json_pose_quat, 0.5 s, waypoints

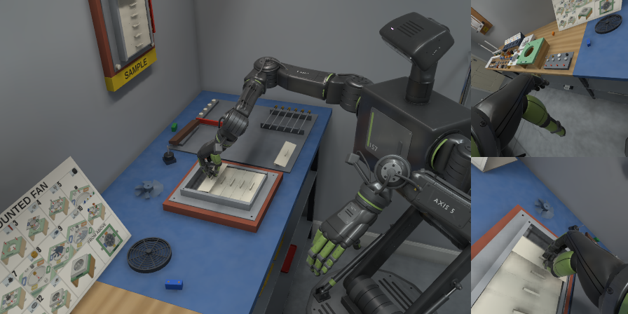R 501 -337 880, -10 2 -99, 69 -72 -9, 0, tips 15 39 123, 23 53 125, 6 54 125, -10 42 56, -22 42 51. L 441 251 1033, 0 0 -100, -100 0 0, 96, tips 15 12 123, 21 -106 124, 4 -106 125, -13 -107 122, -28 -104 102. Base. Camera 885 783 1744, -32 -76 -56, -91 41 -3
{"right": {"position": [0.501, -0.337, 0.880], "rotation": [0.029, -0.925, -0.376, 0.041], "gripper": 0.000, "thumb": [0.015, 0.039, 0.123], "index": [0.023, 0.053, 0.125], "middle": [0.006, 0.054, 0.125], "ring": [-0.010, 0.042, 0.056], "little": [-0.022, 0.042, 0.051]}, "left": {"position": [0.441, 0.251, 1.033], "rotation": [0.001, 0.707, -0.707, -0.001], "gripper": 0.096, "thumb": [0.015, 0.012, 0.123], "index": [0.021, -0.106, 0.124], "middle": [0.004, -0.106, 0.125], "ring": [-0.013, -0.107, 0.122], "little": [-0.028, -0.104, 0.102]}, "base": [0.000, 0.000, 0.000]}

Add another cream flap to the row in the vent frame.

{"right": {"position": [0.499, -0.339, 0.870], "rotation": [0.032, -0.926, -0.377, 0.016], "thumb": [0.016, 0.050, 0.119], "index": [0.022, 0.047, 0.123], "middle": [0.005, 0.049, 0.122], "ring": [-0.009, 0.041, 0.057], "little": [-0.021, 0.042, 0.051]}}
